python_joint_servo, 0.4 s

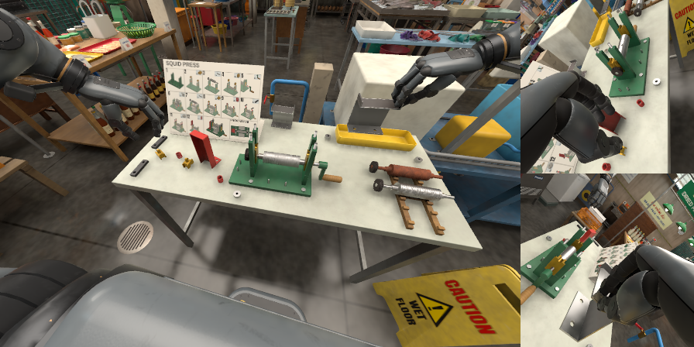R joints 85 65 -59 60 143 -89 -76, 642 -234 1081, 10 32 -94, -10 95 31, 0, tips 16 40 122, 24 53 124, 6 53 124, -13 42 57. L joints -40 86 63 121 122 -79 -29, 402 390 1040, 0 0 -100, -64 77 0, 32, tips 16 -22 123, 26 -71 125, 6 -71 125, -15 -71 121. Torso joints 560. Base. Head 14 50. Camera 125 19 1310, 62 16 -77, 25 -97 0
right.servo_j([1.485, 1.136, -1.037, 1.039, 2.500, -1.545, -1.325])
right.gripper.move(0.000)
right.move_thumb(0.016, 0.040, 0.122)
right.move_index(0.024, 0.053, 0.124)
right.move_middle(0.006, 0.053, 0.124)
right.move_ring(-0.013, 0.042, 0.057)
left.servo_j([-0.704, 1.499, 1.104, 2.108, 2.132, -1.373, -0.502])
left.gripper.move(0.032)
left.move_thumb(0.016, -0.022, 0.123)
left.move_index(0.026, -0.071, 0.125)
left.move_middle(0.006, -0.071, 0.125)
left.move_ring(-0.015, -0.071, 0.121)
torso.move(0.560)
base.move(0.000, 0.000, 0.000)
head.move(0.250, 0.875)

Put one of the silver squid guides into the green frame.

right.servo_j([1.485, 1.291, -0.999, 1.458, 2.541, -1.346, -1.107])
right.move_thumb(0.024, 0.077, 0.101)
right.move_index(0.022, 0.030, 0.112)
right.move_middle(0.006, 0.032, 0.111)
right.move_ring(-0.013, 0.043, 0.056)
left.servo_j([-0.705, 1.498, 1.101, 2.109, 2.130, -1.370, -0.504])
left.gripper.move(0.033)
left.move_thumb(0.016, -0.023, 0.123)
left.move_index(0.026, -0.072, 0.125)
torso.move(0.561)
